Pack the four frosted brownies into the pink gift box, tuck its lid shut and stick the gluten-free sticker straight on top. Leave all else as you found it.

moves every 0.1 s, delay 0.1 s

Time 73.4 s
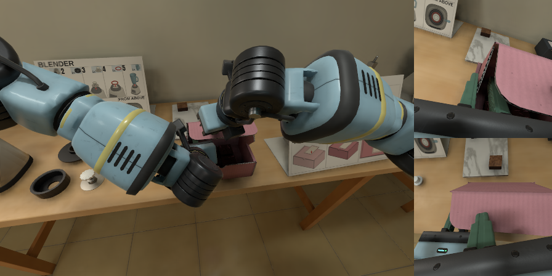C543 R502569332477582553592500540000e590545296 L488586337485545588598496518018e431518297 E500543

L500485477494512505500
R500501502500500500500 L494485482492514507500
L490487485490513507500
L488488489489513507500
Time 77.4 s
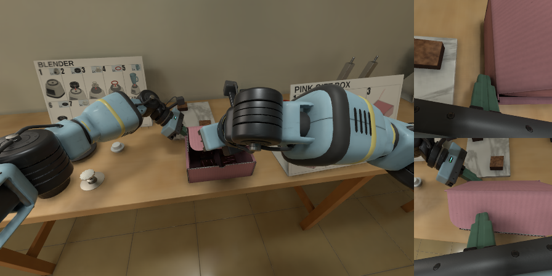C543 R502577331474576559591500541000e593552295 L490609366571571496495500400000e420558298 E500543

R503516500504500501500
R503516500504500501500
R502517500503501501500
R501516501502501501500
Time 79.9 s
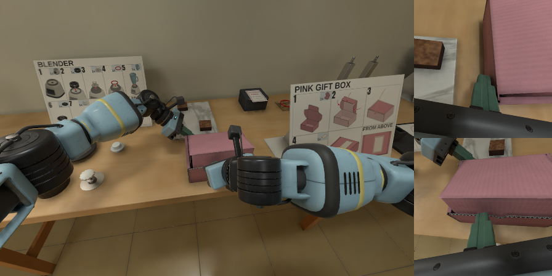C543 R504594324471570565591500541000e597564290 L490609366571571496494500400000e420558298 E500543

R499462501497499499500e496474507
R498474513497500499500
R497485521497500499500
R498494516498499499500
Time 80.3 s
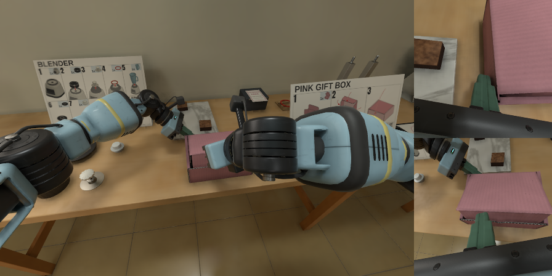C543 R504579325471573562591500541000e596553293 L490609366571571496495500400000e420557298 E500543

hold
R500500500
hold
R501502503
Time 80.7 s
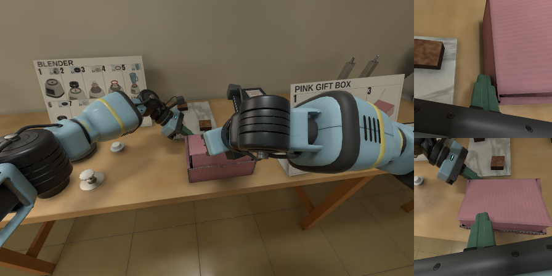C543 R503577329472574561591500542000e595552294 L490609366571571496495500400000e419557298 E500543

R505510520
R510519534
R509524523
R504524503
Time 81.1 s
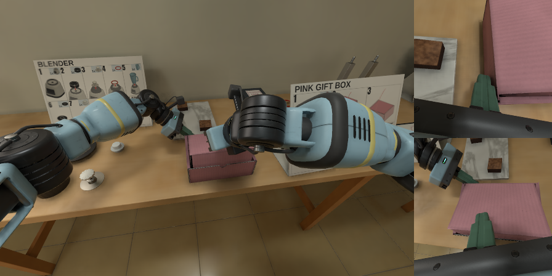C543 R505581337472574561591500542000e596555293 L490609366571571496495500400000e419557298 E500543

R501522493e504509496
R501520493 L499499500
R501520494 L495495504
R501521495 L491488508
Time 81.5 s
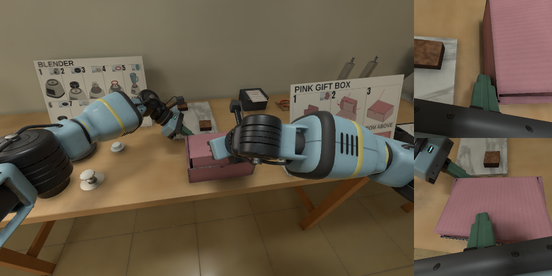C543 R506591337471574561591500542000e598559291 L490609366571571496495500400000e420557298 E500543

R501517497 L486473507
R500513499 L482462503
R500510499 L480457501
R500508499 L482460500
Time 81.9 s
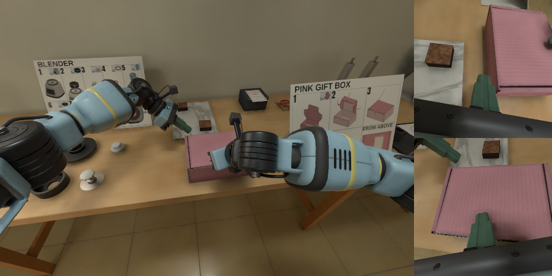C543 R506598335471574561591500542000e599564290 L484598369571571497495500400000e417552298 E500543

L489475500
R500504500 L497492500
L500500501
hold
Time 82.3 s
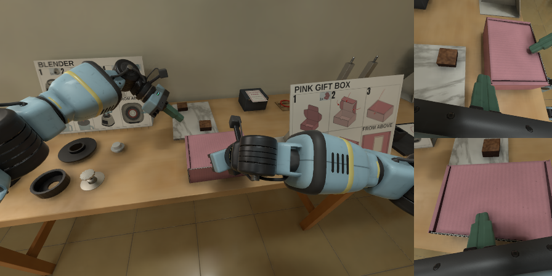C543 R506599335471574561591500542000e599565290 L479587369570571496495500400000e414547298 E500543

hold
R500493500
R500480500
R502461500501498500500e503477504
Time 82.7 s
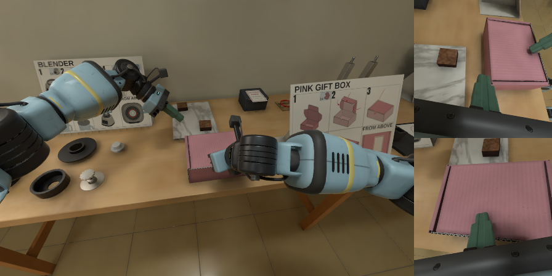C543 R507598335472574561591500542000e599564290 L479587369571571496495500400000e414547298 E500543

R506451497502496501500e510472501 Le500496500
R512447496503494503500e519474494
R516448495504491504500e525477488
R519450494505490504500e530479483
